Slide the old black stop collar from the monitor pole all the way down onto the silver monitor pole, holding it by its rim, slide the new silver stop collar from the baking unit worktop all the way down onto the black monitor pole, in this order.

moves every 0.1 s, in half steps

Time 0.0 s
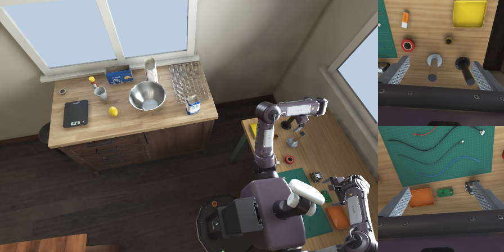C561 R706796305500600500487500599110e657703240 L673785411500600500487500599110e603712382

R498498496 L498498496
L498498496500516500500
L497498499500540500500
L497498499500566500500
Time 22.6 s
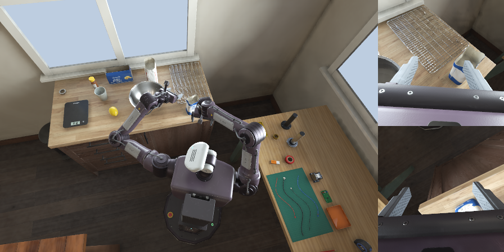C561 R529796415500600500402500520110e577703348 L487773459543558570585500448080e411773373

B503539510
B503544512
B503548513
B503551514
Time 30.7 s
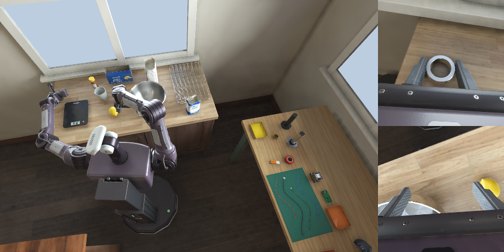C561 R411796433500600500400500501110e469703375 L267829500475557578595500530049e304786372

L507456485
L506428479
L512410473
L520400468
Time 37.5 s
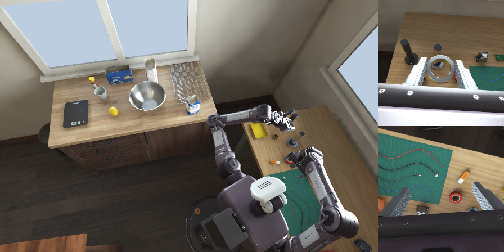C561 R663796340500600500450500587110e642703261 L667773401581558514517500401049e551773403

L508506511500498500500
L521514526
L537524543500496500500
L546532556501492498500
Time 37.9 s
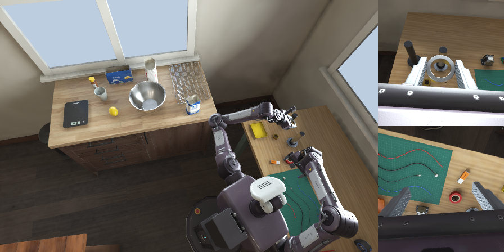C561 R663796340500600500450500587110e642703261 L673778408580558516519500402049e554775403

L551538563501492498500
L554540567500492500500
L555538569500492500500
L555538569501492498500
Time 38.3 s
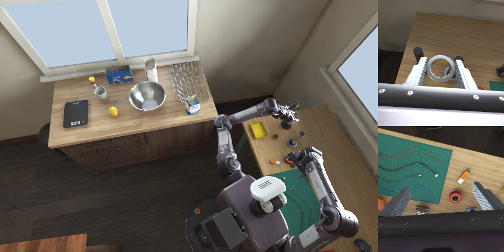C561 R663796340500600500450500587110e642703261 L685787424579558520525499403049e563779403

L553538569501492498500
L553538569503490499500
L554540567503490499500
L551544563501492498500
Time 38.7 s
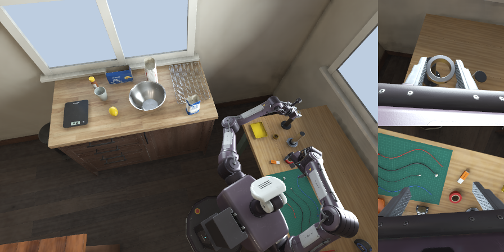C561 R663796340500600500450500587110e642703261 L698797440578558525531500405049e574781402

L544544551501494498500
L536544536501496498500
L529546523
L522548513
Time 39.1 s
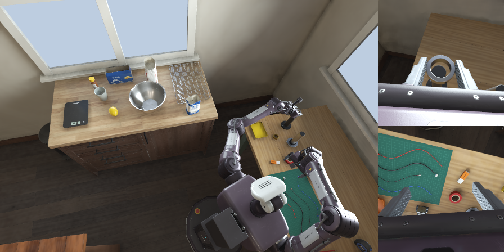C561 R663796340500600500450500587110e642703261 L706808448577557527533500406049e583783400

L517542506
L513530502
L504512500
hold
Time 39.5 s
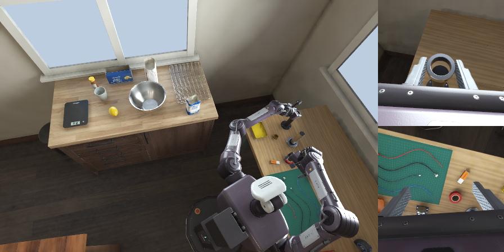C561 R663796340500600500450500587110e642703261 L708814449578557527533500406049e586785398

hold
hold
hold
L497502496
L497508496
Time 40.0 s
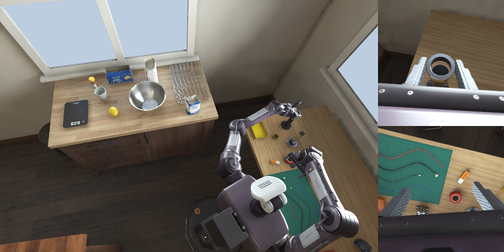C561 R663796340500600500450500587110e642703261 L708815449578557527533500406049e586785398

L495510496
L495508496
L495508496
L497510496
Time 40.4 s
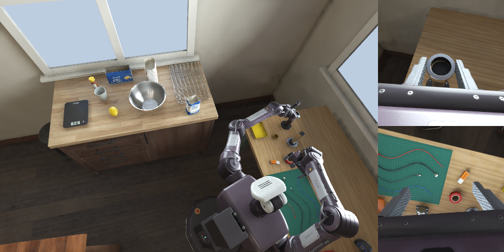C561 R663796340500600500450500587110e642703261 L707818449578557527533500406049e585786398

L499514497
L497522496
L496540498
L496554498
